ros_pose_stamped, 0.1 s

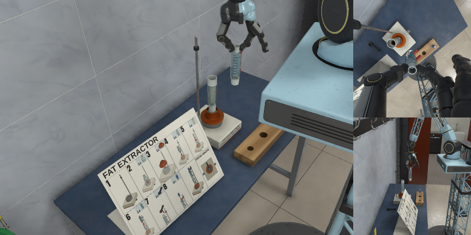R 441 -233 435, 0 -7 -100, -81 -59 4, 13, tips 0 -19 175, 30 98 175, 0 17 177, -30 94 176. Camera -5 755 1033, 46 -61 -65, -83 -55 -7
pose: {position: {x: 0.4414, y: -0.2329, z: 0.4350}, orientation: {x: 0.891, y: -0.452, z: 0.018, w: 0.031}}
gripper: {position: 0.0126}
thumb: {thumb_x: 0.0000, thumb_y: -0.0191, thumb_z: 0.1747}
index: {index_x: 0.0303, index_y: 0.0979, index_z: 0.1754}
middle: {middle_x: 0.0000, middle_y: 0.0168, middle_z: 0.1770}
ring: {ring_x: -0.0303, ring_y: 0.0944, ring_z: 0.1764}

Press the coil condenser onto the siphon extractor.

pose: {position: {x: 0.4702, y: -0.2269, z: 0.4551}, orientation: {x: 0.892, y: -0.452, z: 0.018, w: 0.026}}
gripper: {position: 0.0000}
thumb: {thumb_x: 0.0000, thumb_y: 0.0047, thumb_z: 0.1636}
index: {index_x: 0.0303, index_y: 0.0985, index_z: 0.1750}
middle: {middle_x: 0.0000, middle_y: -0.0199, middle_z: 0.1567}
ring: {ring_x: -0.0303, ring_y: 0.0949, ring_z: 0.1761}
